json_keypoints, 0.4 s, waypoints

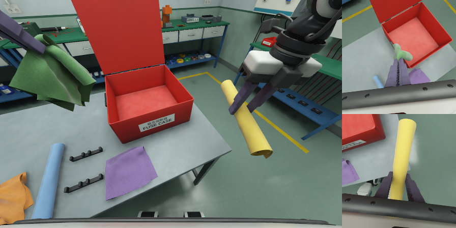R 398 -217 1042, 7 7 -100, -1 -100 -7, 38. L 433 309 1210, 44 -10 -89, -4 -100 9, 3. Base. Head 0 48. Camera 149 0 1299, 67 0 -74, 0 -100 0
{"right": {"points": [389.3, -225.7, 1160.9, 398.4, -188.7, 1043.6, 397.7, -246.3, 1039.5]}, "left": {"points": [380.9, 320.2, 1317.4, 432.8, 297.3, 1211.0, 433.8, 320.3, 1209.0]}, "base": [0.0, 0.0, 0.000], "head": [0.001, 0.837]}

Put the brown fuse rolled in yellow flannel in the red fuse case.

{"right": {"points": [389.0, -225.7, 1162.2, 398.0, -193.5, 1044.5, 397.6, -241.3, 1041.1]}, "left": {"points": [380.6, 320.3, 1317.5, 432.6, 299.0, 1211.0, 433.4, 318.9, 1209.3]}, "base": [0.0, 0.0, 0.040]}
